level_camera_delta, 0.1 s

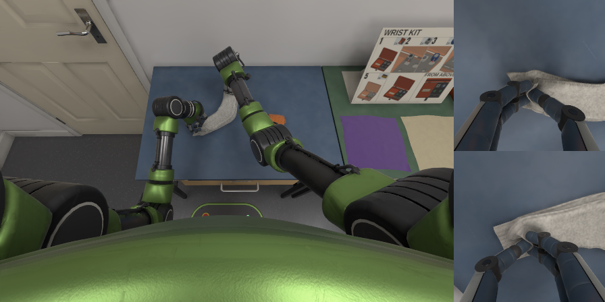R 16 754 595, -1 100 -5, -30 -5 -95, 0, tips 0 -6 145, 12 3 147, -12 2 147. L -123 753 404, 4 100 3, 77 -5 63, 0, tips 0 8 146, 12 -5 147, -12 -4 146. Base. Head 0 69. Camera 895, 0 93 36, 100 0 0

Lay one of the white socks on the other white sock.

R501502507501500500506t500494500i500509500m500509500 L493502496500500500509t500506500i500492499m500491500 B500500500
